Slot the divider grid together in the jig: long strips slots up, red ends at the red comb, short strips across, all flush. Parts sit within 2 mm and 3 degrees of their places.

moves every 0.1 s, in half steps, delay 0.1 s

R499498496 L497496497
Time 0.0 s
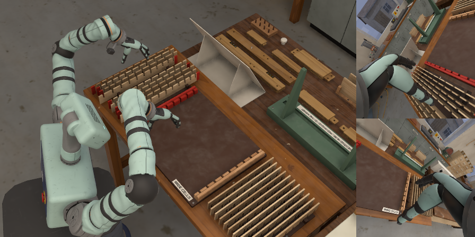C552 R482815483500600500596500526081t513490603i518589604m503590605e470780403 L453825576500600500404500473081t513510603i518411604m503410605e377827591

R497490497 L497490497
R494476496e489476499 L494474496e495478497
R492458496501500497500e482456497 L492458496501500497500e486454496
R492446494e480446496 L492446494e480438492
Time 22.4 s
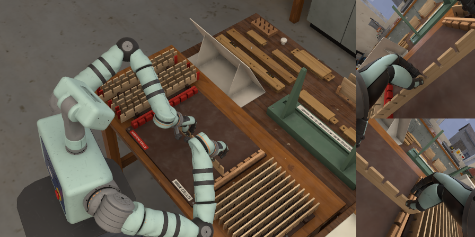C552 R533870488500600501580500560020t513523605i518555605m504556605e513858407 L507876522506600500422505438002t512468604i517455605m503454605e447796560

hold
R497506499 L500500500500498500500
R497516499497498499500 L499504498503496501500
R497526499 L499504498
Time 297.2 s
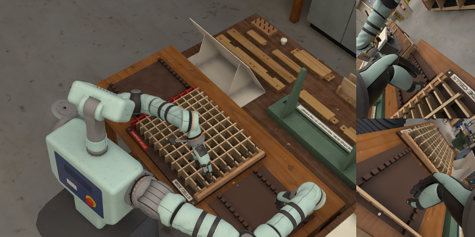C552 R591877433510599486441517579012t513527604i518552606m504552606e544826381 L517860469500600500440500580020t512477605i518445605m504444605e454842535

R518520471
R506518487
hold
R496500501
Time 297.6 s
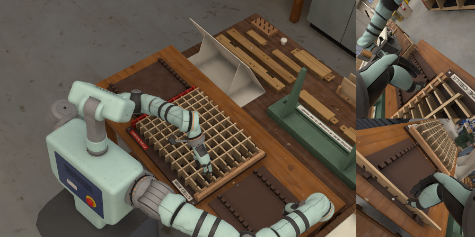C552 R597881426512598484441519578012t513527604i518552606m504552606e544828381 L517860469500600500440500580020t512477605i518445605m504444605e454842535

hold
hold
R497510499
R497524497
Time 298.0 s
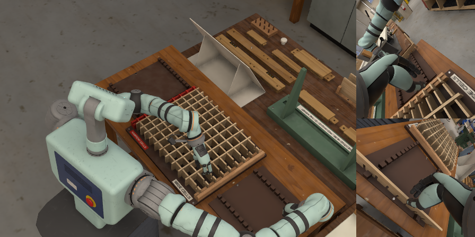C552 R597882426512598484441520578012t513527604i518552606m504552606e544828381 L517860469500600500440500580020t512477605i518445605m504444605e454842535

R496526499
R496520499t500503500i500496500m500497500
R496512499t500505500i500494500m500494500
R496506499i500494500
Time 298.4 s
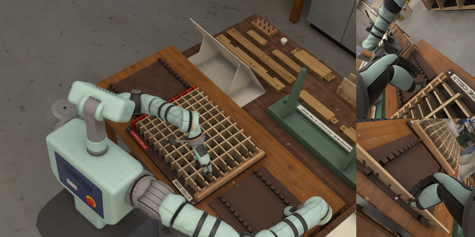C552 R597887426512598484441520578011t513528604i518551606m504551606e544832382 L517860469500600500440500580020t512477605i518445605m504444605e454842535

Rt500505500i500493500m500494500
Rt500501499i500497499m500499499
Rt501506498i500496498m500499499
Rt501511496i499495497m500498498
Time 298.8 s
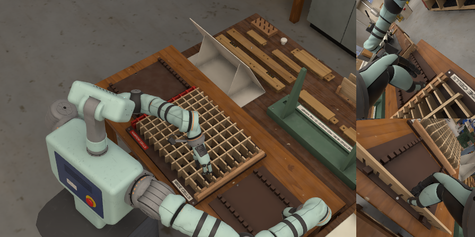C552 R596889426512598484441520578004t513530605i518546606m504546606e544832382 L517860469500600500440500580020t512477605i518445605m504444605e454842535

Rt501512496i499493497
R496494501m500497498
R498484501
R497472499503500501500
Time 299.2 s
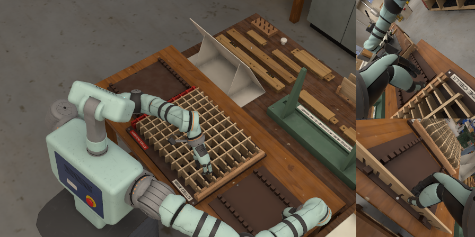C552 R597889426512598484441520578002t513531604i518546605m504547605e544833382 L517860469500600500440500580020t512477605i518445605m504444605e454842535

R497456497511502507500
R499442496514500510500
R499436496516500511500
R497438499517500513500
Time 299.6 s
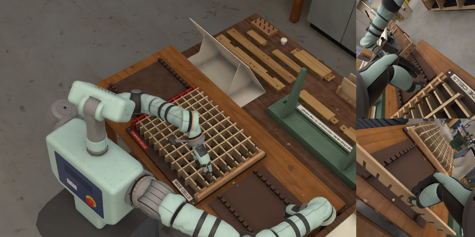C552 R597882426509599489441514579002t513532604i518546605m504546605e544829382 L517860469500600500440500580020t512477605i518445605m504444605e454842535

R497450499512500511500
R497468499506500504500
R496482499503500501500
hold
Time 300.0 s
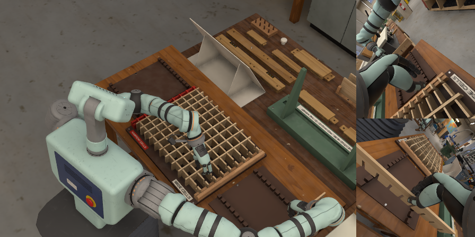C552 R597870426501600499440501580002t513532604i518546605m504547605e545826383 L517860469500600500440500580020t512477605i518445605m504444605e454842535

hold
hold
R495492504494500502500 L498496501
R490490509491500503500
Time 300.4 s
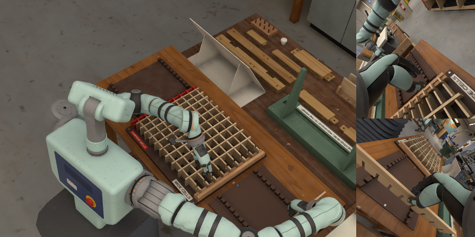C552 R597870425500600500440500580002t513532604i518546605m504547605e545826383 L517860469500600500440500580020t512477605i518445605m504444605e454842535

R476488529489500504500 L496496501
R462488550489500504500
R447490568
R435496578498500501500
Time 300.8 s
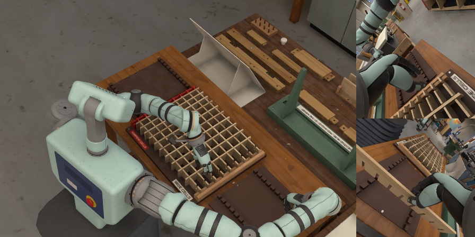C552 R593868432498600491440505580002t513532604i518546605m504547605e546824384 L517860469500600500440500580020t512477605i518445605m504444605e454842535

R432498581
R431496584 L497496499
R431496586
R431496586
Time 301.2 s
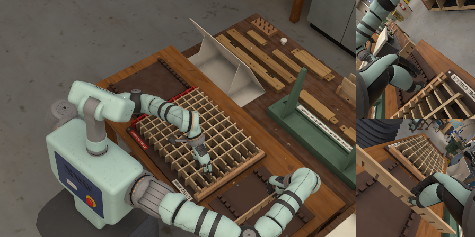C552 R581868447498599490440507580002t513532604i518546605m504547605e546825385 L517860469500600500440500580020t512477605i518445605m504444605e454841535

R431496586
R431496586
R431496586
R433498585501500502500
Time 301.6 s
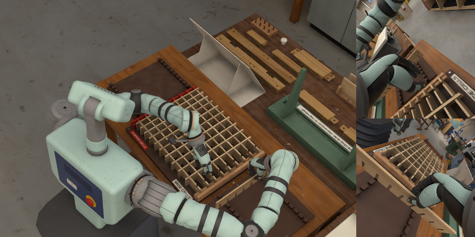C552 R565868468498599490440507580002t513532604i518546605m504547605e549830391 L517860469500600500440500580020t512477605i518445605m504444605e454841535

R433498583 L496500501
R435500578 L496506501
R449506561 L496514499
R465510541 L497518497
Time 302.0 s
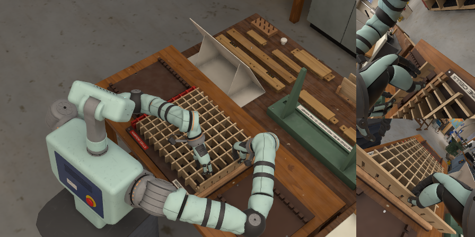C552 R551869486497599489440507579002t513532604i518546605m504547605e552835404 L517861469500600500440500580020t512477605i518445605m504444605e454842535

R482512521 L497516497
R493510504 L497510499
R497504499 L497504499
hold
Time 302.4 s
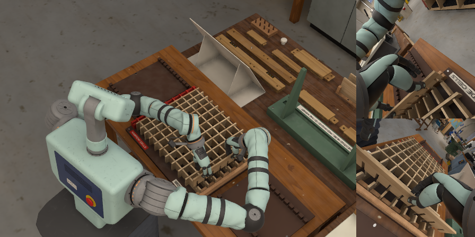C552 R547872492497599490440506580002t513532604i518546605m504547605e552838408 L517865469500600500440500580020t512477605i518445605m504444605e453845534

L496498501
hold
L496500501
R498496501502498499500t500510497i499492497m500498500 L496516499
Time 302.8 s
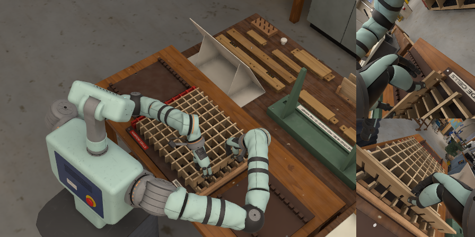C552 R547872492497599490440506580002t513532604i518546605m504547605e552838408 L517865469500600500440500580020t512477605i518445605m504444605e453845534

R498498501504498501500 L496532499
R497500499 L496530501
R497504499 L496518501
R496514501i500491497m500496499 L498512501
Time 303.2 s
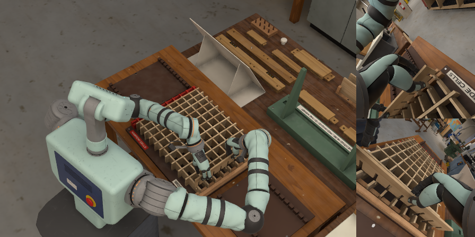C552 R547873492496600492439504579002t512532604i517546606m503547606e552839408 L517871469500600500440500580020t512477605i518445605m504444605e452849534

R496524501 L497512499
R497522499 L497520499
R497516499 L496526499t500495500i500503500m500503500
R496508499502500499500 L496520499t500493500i500505500m500505500
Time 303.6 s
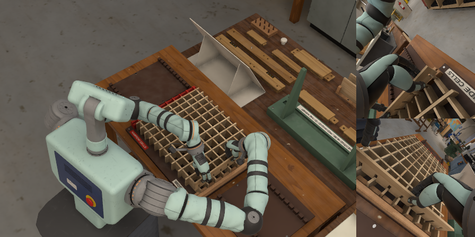C552 R547877492496600492439504579002t512532604i517546606m503547606e551842408 L517875469500600500440500580020t512477605i518445605m504444605e451851534

L496510499t500493500i500505500m500505500
Lt500494500i500506500m500505500
L498498501t500494500i500506500m500505500
Lt500494500i500506500m500505500
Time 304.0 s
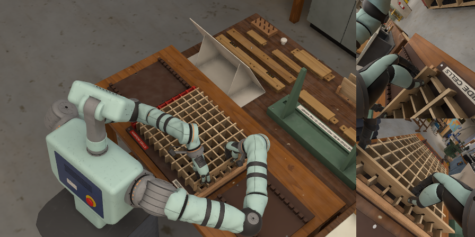C552 R547879492497600493439504579002t512532604i517546606m503547606e551843407 L517879469500600500440500580007t513470605i518450606m504450605e450853533

Lt500498500i500501500m500505500
Lt500495498i499504498m500501499
Lt501490496i499506497m500502498
Lt501486495i499508497m500503498
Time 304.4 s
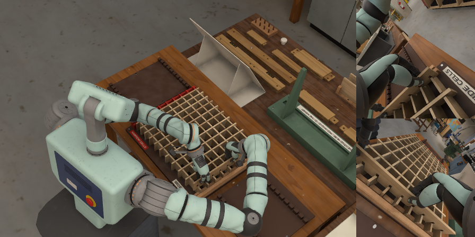C552 R547879492497600493439504579002t512532604i517546606m503546606e551843407 L517879469500600500440500580003t513469606i518453606m504453606e450853533

Lt501486495
Li500508497
Lt501488496i500509497m500504498
hold
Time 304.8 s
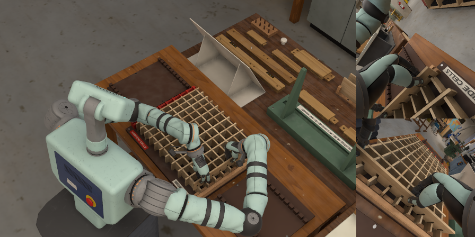C552 R547879492497600493439504579002t512532604i517546606m503546606e551843407 L517879469500600500440500580001t513467605i518453606m504452605e450853533

hold
R497496499 L496498499
R497498499503502501500 L496500499503500501500
R497498499 L497502499504500501500
R499500496503500501500 L497502499
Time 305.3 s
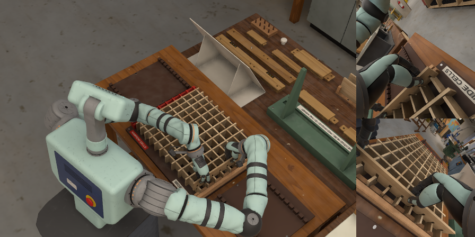C552 R547879492496600494440502580002t512532604i517546606m503546606e551843407 L517879469500600501440499580002t513467605i519454606m504453605e450853533

R497506499502500499500 L496506499
R496510501 L496512499
R496514501 L496516499
R497520499 L497520499
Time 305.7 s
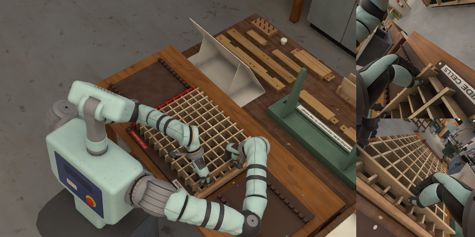C552 R547881492496600495440502580002t512532604i517546606m503546606e550844406 L517882469500600502440498580002t513467605i519454606m504453605e450854533

R497522499 L497522499
R497520499 L496522499
R497512499i500492497m500496498 L496512499
hold
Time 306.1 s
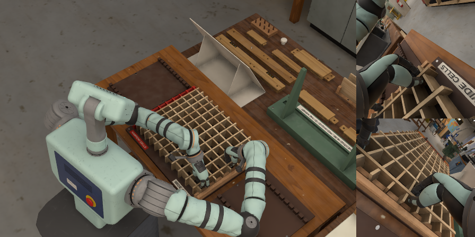C552 R547887492496600495440502580002t512532604i518546606m503546606e549847406 L517887469500600502440498580001t513467605i519454606m504453605e448857532

hold
R497500499t501507497i499494497m501498498 L498500501t501490497i499506498m500502499
Rt500502499i499498499m500499499 Lt500497499i500502499m500501500
Rt500499500i500501500m500501500 Lt500501500i500499500m500499500
Rt500499500i500501500 Lt500501500i500499500m500499500
R498490501t500498500i500502500m500502500 L498492501t500502500i500498500m500498500
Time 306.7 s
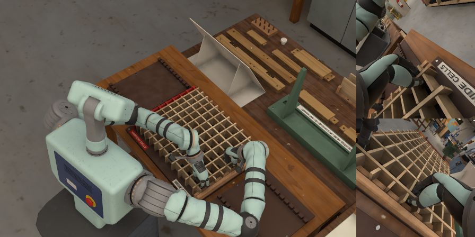C552 R547887492496600495440502580004t512531604i518547606m503547605e549848406 L517887469500600502440498580003t512468605i519453606m504452605e448857532

R498480501t500498500i500502500m500503500 L496482501t500502500i500498500m500497500
R497468499t500496500i500504500m500504500 L496468499t500505500i500496500m500495500e509488501
R496456495t500498500i500503500 L492454501t500502500i500499500m500499500e510482505
R499444485t500495500i500507500m500506500 L483444506t500506500i500494500m500495500e507474515
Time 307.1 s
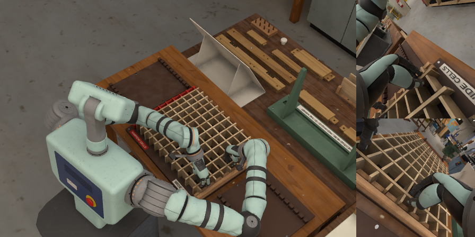C552 R547883491496600495440502580010t512528604i518550606m503551605e550846406 L517883469500600502440498580011t512472605i519449606m504448605e449856532

R502434474i500505500 L475436513i499495500m500497500e504468524
R505430463 L464432518t500504499m500497500e496464533
R505428452 L454430519e492462539
R505432450t501499500 L451430523e490460539
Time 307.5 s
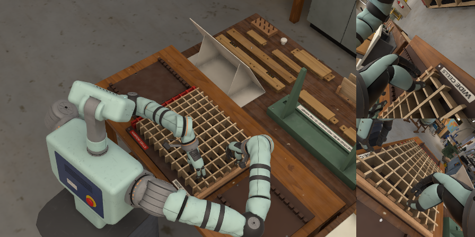C552 R548869485496600495440502580019t512524604i518556606m503556605e551837401 L511869472500600502440498580019t512476605i518444606m504445605e449849538

R506440454 L454440521501502502500e490464535
R505454465 L465454516
R503468478 L476470510
R501484489 L489484504
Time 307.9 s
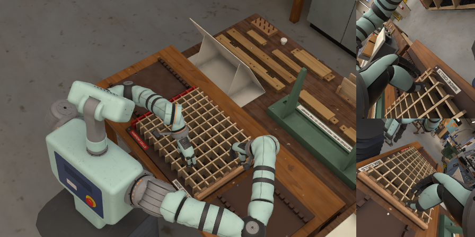C552 R550858476496600495440502580020t513523604i518556606m503556605e550827393 L502858476500600502440498580020t512477604i518444606m504445605e447841546

R499494496 L496492501
hold
hold
R496496499
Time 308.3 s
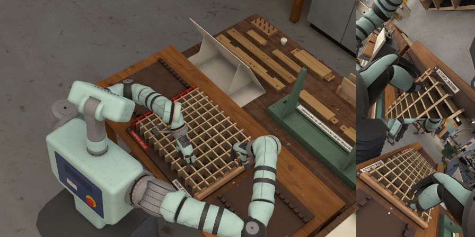C552 R550857475496600495440502580020t513523604i518556606m503556605e549826392 L502857476500600502441498580020t512477604i518444606m504445605e446840547

hold
hold
hold
hold
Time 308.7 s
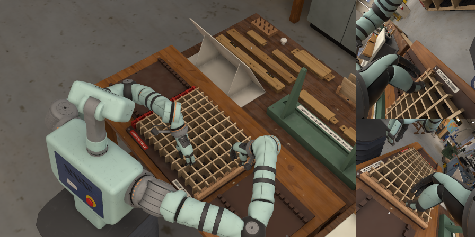C552 R550857475496600495440502580020t513523604i518556606m503556605e549825392 L502857476499600502441498580020t512477604i518444606m504445605e446840547

hold
hold
hold
hold
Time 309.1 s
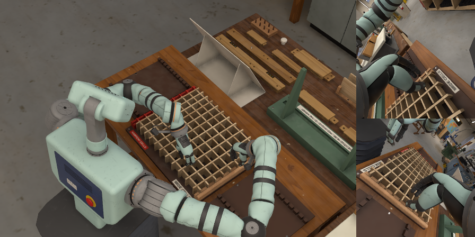C552 R550857475496600495440502580020t513523604i518556606m503556605e549825392 L502857476499600502441498580020t512477604i518444606m504445605e446840547

done
